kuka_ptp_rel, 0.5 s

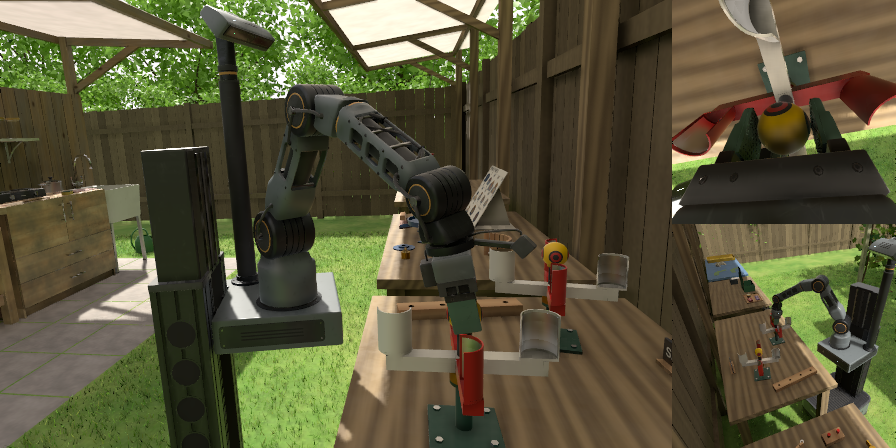R joints 58 26 95 10 50 -46, 346 -420 194, 20 -7 -98, -31 -95 1, 55. Torso joints 487. Base. Camera 124 -1038 468, 6 98 -19, 100 -7 -5

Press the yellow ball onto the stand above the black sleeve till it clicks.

PTP_REL {A1 -0.07, A2 -0.46, A3 -0.09, A4 -0.28, A5 0.33, A6 0.26}
GRIP(67.5)
